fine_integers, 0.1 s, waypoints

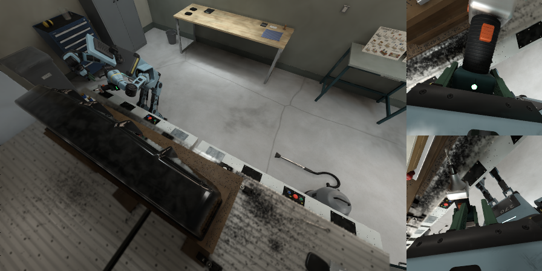R 439 -66 419, -23 16 -96, -55 -84 -1, 32. L 377 45 319, 24 -20 -95, -64 -77 0, 70. Base. Camera 936 1483 1383, -43 -25 -87, -50 86 1
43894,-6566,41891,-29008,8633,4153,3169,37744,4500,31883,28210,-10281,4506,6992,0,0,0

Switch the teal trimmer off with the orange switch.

43807,-2736,41172,-28248,9775,4817,3169,37656,4523,32279,28209,-10292,4682,6003,-1,39,1
